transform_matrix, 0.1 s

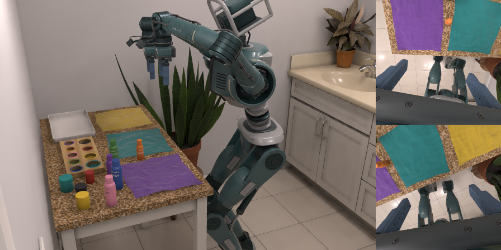R 407 -90 297, 0 0 -100, 0 -100 0, 110. L 382 167 351, 0 0 -100, 0 -100 0, 110. Base. Camera 556 1589 785, -17 -90 -40, -98 19 -1
right matrix: 1.000 -0.001 -0.002 0.407 -0.001 -1.000 0.001 -0.090 -0.002 -0.001 -1.000 0.297; gripper: 0.110
left matrix: 1.000 0.001 -0.001 0.382 0.001 -1.000 0.000 0.167 -0.001 0.000 -1.000 0.351; gripper: 0.110
base: 0.000 0.000 0.000

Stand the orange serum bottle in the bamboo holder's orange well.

right matrix: 1.000 -0.001 0.000 0.407 -0.001 -1.000 0.001 -0.089 0.000 -0.001 -1.000 0.298
left matrix: 1.000 0.001 0.000 0.382 0.001 -1.000 -0.001 0.168 0.000 0.001 -1.000 0.351
base: 0.034 -0.024 0.000
